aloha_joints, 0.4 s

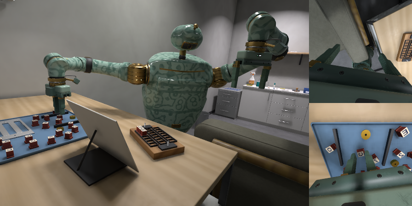R joints 99 122 -79 112 -121 112 172, 264 -598 48, -1 0 -100, 62 78 0, 25. L joints 143 32 -98 94 164 -123 105, 512 142 231, 0 0 -100, 0 -100 0, 110. Torso joints 164. Base. Camera 1079 -331 301, -95 20 -24, 19 98 6
[2.492, 0.552, -1.703, 1.632, 2.854, -2.153, 1.839, 1.00, 1.731, 2.138, -1.387, 1.954, -2.112, 1.956, 3.001, 0.22, 0.164, 0.000, 0.000, 0.000]

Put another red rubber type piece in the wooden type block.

[2.496, 0.552, -1.703, 1.631, 2.858, -2.156, 1.839, 1.00, 1.780, 2.134, -1.458, 1.958, -2.134, 1.928, 3.017, 0.22, 0.163, 0.000, 0.000, 0.000]
